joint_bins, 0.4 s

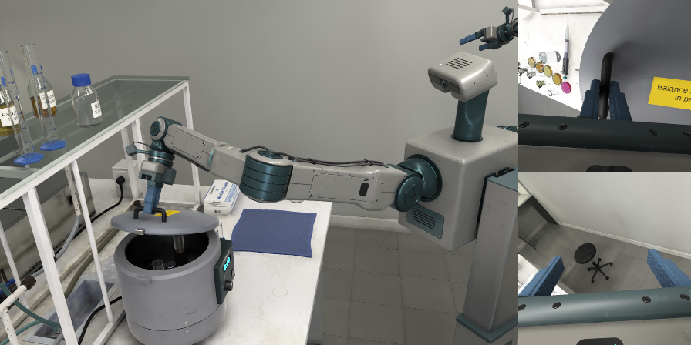R joints 46 96 97 -84 70 25, 493 -619 658, 91 3 -42, -11 -95 -30, 110. L joints -1 109 79 -102 103 27, 386 807 420, -28 45 -85, 59 -61 -52, 12. Torso joints 842. Camera -650 1079 987, 78 -46 -42, -52 -85 -4

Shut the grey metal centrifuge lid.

129 128 128 128 128 128 255 107 117 112 133 126 125 0 128
